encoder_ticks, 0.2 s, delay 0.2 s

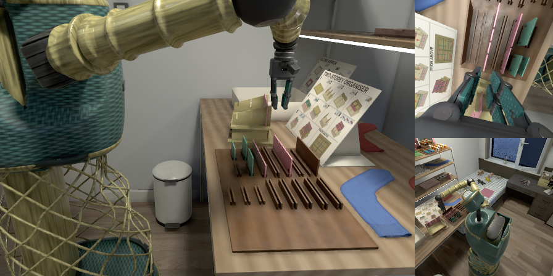R joints 110 36 71 105 104 79 -14, 726 -87 199, 1 0 -100, -98 20 -1, 22. Torso joints 604. Base. Camera 299 -1028 460, 17 91 -37, 98 -18 1
3298,2457,2855,3238,3226,2949,1894,22,604,0,0,2048

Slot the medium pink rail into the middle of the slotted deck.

3281,2544,2812,3280,3178,2925,1815,22,604,0,0,2048
